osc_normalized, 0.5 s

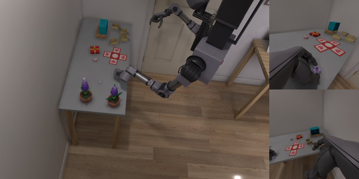R 551 -357 1003, -8 64 -77, 100 3 -8, 45, tips 15 5 124, 24 87 126, 5 44 74, -11 40 66, -27 37 59. L 573 103 774, 1 -64 -77, -99 -10 7, 12, tips 14 -27 124, 22 -65 126, 5 -43 71, -11 -40 64, -27 -38 57. Base. Camera -53 1222 2296, 23 -55 -80, -84 -53 11

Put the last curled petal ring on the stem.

[0.000, 0.000, 0.000, 0.000, 0.000, 0.000, 0.07, 0.000, 0.000, 0.000, 0.000, 0.000, 0.000, 0.000, 0.000, 0.000, 0.000, 0.000, 0.000, 0.000, 0.000, 0.000, -0.056, 0.242, 0.406, -0.006, 0.006, 0.313, 1.00, 0.002, -0.013, 0.002, 0.000, 0.010, -0.002, 0.000, -0.001, -0.032, -0.001, -0.003, -0.032, 0.000, 0.000, -0.011, 0.000, 0.000, 0.000]
